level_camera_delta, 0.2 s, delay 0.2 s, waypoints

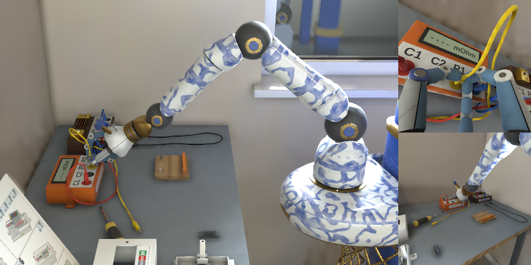R -308 757 1377, -82 56 7, 9 1 100, 4, tips 0 -14 132, 6 4 132, -4 7 132. Base. Camera 833, 0 44 90, 100 -1 0

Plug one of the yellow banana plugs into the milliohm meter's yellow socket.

R505521503501500498514t500523482i474484471m520483473 B500500500
